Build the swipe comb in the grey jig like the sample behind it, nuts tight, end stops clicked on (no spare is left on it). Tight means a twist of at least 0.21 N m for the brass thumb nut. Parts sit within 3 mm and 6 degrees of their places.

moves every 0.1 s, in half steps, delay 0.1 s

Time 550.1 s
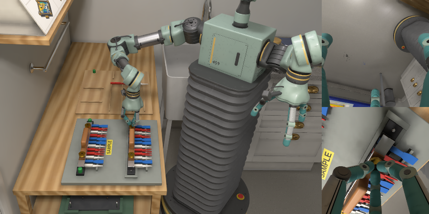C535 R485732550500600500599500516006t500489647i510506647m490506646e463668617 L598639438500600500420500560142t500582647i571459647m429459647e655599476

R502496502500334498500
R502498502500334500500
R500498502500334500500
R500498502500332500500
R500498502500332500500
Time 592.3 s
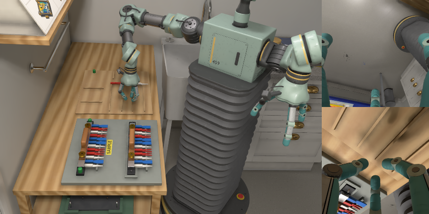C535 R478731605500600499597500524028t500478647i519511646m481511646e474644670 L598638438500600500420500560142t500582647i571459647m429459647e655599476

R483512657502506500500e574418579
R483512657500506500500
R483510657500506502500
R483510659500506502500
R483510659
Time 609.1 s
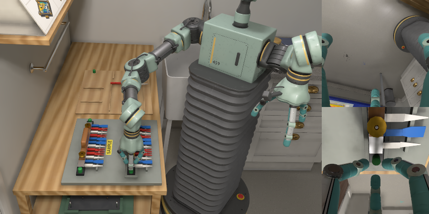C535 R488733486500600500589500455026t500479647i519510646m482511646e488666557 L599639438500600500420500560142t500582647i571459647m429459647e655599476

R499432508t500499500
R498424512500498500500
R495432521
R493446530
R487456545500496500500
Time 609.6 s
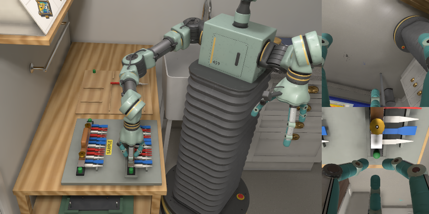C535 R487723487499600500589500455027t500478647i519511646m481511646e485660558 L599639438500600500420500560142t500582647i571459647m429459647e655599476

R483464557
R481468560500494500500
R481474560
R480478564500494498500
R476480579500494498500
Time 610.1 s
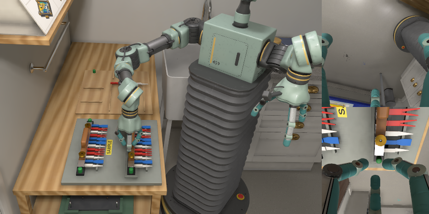C535 R484716496499600499591500457027t500478647i519511646m481511646e477657567 L598639438500600500420500560142t500582647i571459647m429459647e655599476

R470482602500492498500
R461486624500492500500
R458490639502490500500
R455494645502490500500
R455496647502490500500
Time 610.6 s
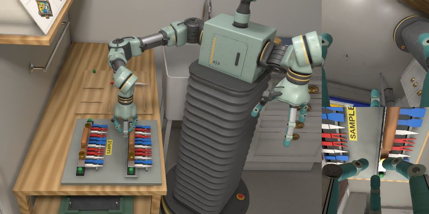C535 R479714514500600499592500462027t500478647i519511646m481511646e467656585 L599639438500600500420500560142t500582647i571459647m429459647e655599476

R455498647500490500500
R455498647500490500500
R455500647500490500500
R455502647502490500500
R455502645502490500500
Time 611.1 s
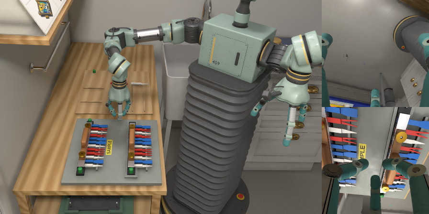C535 R470714542500600499595500468027t500478647i519511646m481511646e460654612 L598639438500600500420500560142t500582647i571459647m429459647e655599476

R457504645502488500500
R457504647500488500500
R457504647500488500500
R457504647500490500500
R457504645502490500500
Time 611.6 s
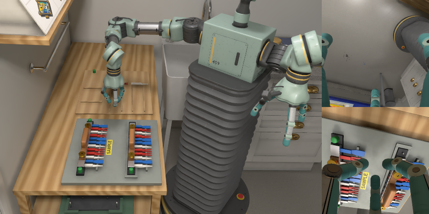C535 R461715569500600499597500475027t500478647i519511646m481511646e462651640 L598639438500600500420500560142t500582647i571459647m429459647e655599476

R457504645502490500500
R455504645500490500500
R455504645500490500500
R455504647500490500500
R457502647500490500500
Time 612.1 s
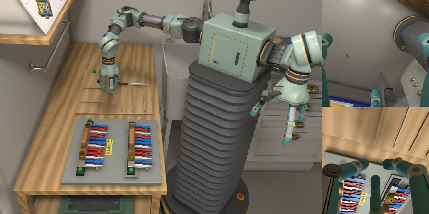C535 R452716596500600499598500482027t500478647i519511646m481511646e471645664 L598638438500600500420500560142t500582647i571459647m429459647e655599476

R457502647500490500500
R457502645500490500500
R457504645500490500500
R457504645500490502500
R457504645502490502500e544476544
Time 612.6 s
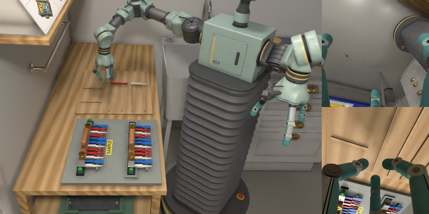C535 R444717624501600499599499488027t500478647i519511646m481511646e482637680 L598638438500600500420500560142t500582647i571459647m429459647e655599476

R457502645500488502500e538482536
R457502645500488500500e533490531
R457502647500490500500
R457502645500490500500
R457504647502490502500
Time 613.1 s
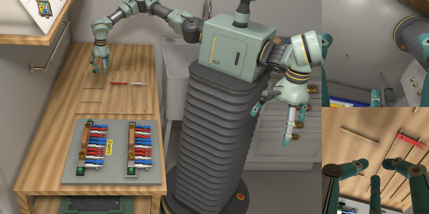C535 R435718651501600499600499496027t500478647i519511646m481511646e490633687 L598638438500600500420500560142t500582647i571459647m429459647e655599476

R457504645502488502500
R457504645502488502500
R460502638500490502500
R462502628500490500500
R468500604500492502500
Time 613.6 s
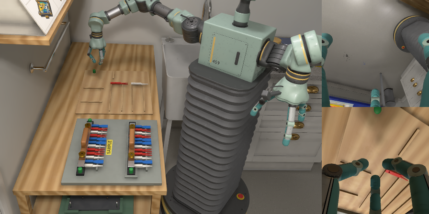C535 R427720679501600500600499502027t500478647i519511646m481511646e491633688 L598638438500600500420500560142t500582647i571459647m429459647e655599476

R476498579
R486496549
R494496525
R500496510
hold
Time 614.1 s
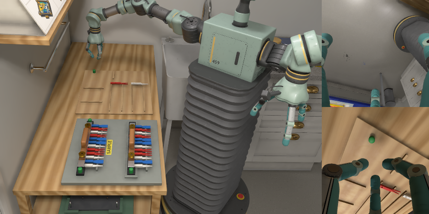C535 R422720693500600500600500506027t500478647i519511646m481511646e487636685 L598638438500600500420500560142t500582647i571459647m429459647e655599476

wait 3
R504498499500498500500
R506498497
hold
R504496499500500500500
hold
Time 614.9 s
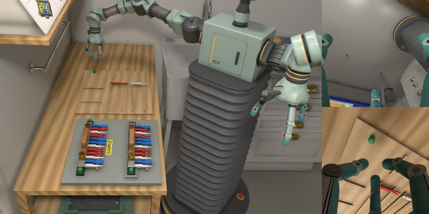C535 R422721694500600500600500507027t500478647i519511646m481511646e487636685 L598638438500600500420500560142t500582647i571459647m429459647e655599476

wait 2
R504498499e500510502
R504508499e498516500 L504508501
R504524499e500534500 L504526501e496528499
R504544501e498548498 L504546501e498546498
R502558502e495560497 L504560499e497560496
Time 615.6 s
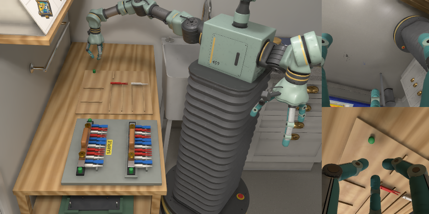C535 R422722693500600500600500506027t500478647i519511646m481511646e487638685 L598640438500600500420500560142t500582647i571459647m429459647e655600476

R502562500e495564497 L504564499e498564498
R502554500e498560498 L502554500e494558501
R502536500e500548500 L502538502e494544501
hold
hold
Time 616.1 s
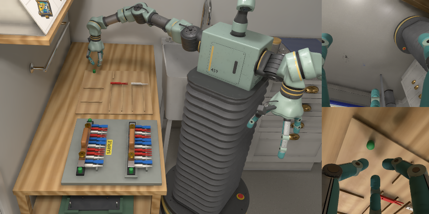C535 R422733693500600500600500506027t500478647i519511646m481511646e487649685 L598651438500600500420500560142t500582647i571459647m429459647e655611476

hold
hold
hold
hold
R500500502
R489512510
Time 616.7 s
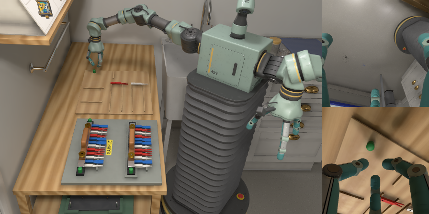C535 R422734693500600500600500506027t500478647i519511646m481511646e488650685 L598652438500600500420500560142t500582647i571459647m429459647e655612476

R478526516
R473536519
R474538516
R482528511
hold
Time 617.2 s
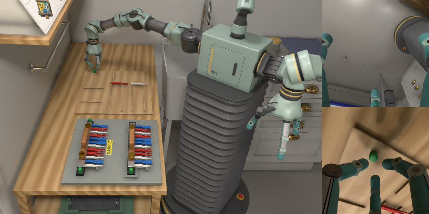C535 R418740696501600500600499506027t500478647i519511646m481511646e482655680 L598652438500600500420500560142t500582647i571459647m429459647e655612476

hold
R502498502 L506498501
hold
hold
R502510502
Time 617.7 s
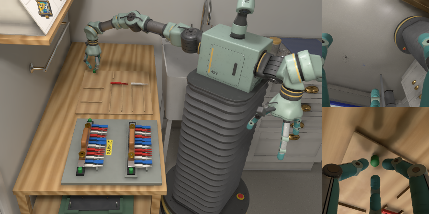C535 R417741697500600500600500506027t500478647i519511646m481511646e480657677 L598652438500600500420500560142t500582647i571459647m429459647e655612476

R500520502
R500526502
R500524502502500502500
R500516502
R502510502
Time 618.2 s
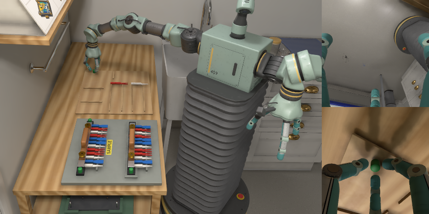C535 R416745697500600500600500506027t500478647i519511646m481511646e478659674 L598652438500600500420500560142t500582647i571459647m429459647e655612476

hold
R504502499
hold
hold
hold
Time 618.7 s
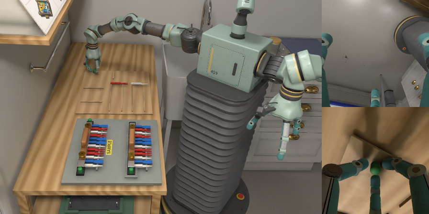C535 R416746697500600501600500506027t500478647i519511646m481511646e477659674 L598652438500600500420500560142t500582647i571459647m429459647e655612476

Rt500504500i498498500m503498500
Rt500505500i497498500m504498500
Rt500505500
Rt500505500i497498500m504498500
Rt500505500i497498500m504498500
Rt500505500i497498500m504498500
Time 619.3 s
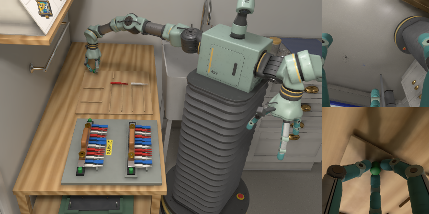C535 R416747697500600501600500506018t500484647i516509646m485509646e477659674 L598652438500600500420500560142t500582647i571459647m429459647e655612476

Rt500500499i496498500m499500500
Rt500504498i496498498m504497498
Rt500509496i491495495m511493494
Rt500510495i490494494m513493493
hold
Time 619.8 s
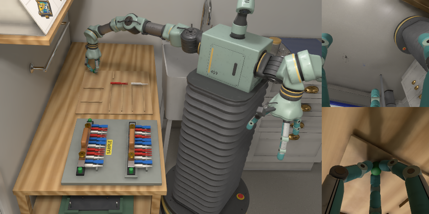C535 R416746697500600501600500506013t500487646i513508646m487508647e477659674 L598652438500600500420500560142t500582647i571459647m429459647e655612476

hold
R507480493498500500500t500508496
R513466482
R527458457498498500500
R541462428500494500500
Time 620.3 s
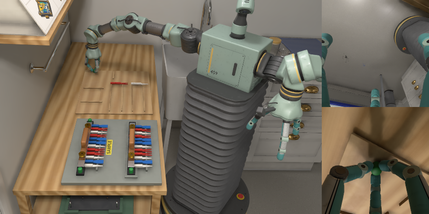C535 R417745696500600500600500506012t500488646i513508646m487508646e479658676 L598652438500600500420500560142t500582647i571459647m429459647e655612476

R553470402500488502500
R560478383500486502500
R567484374500484502500
R570488369500484500500
R572490369500484500500
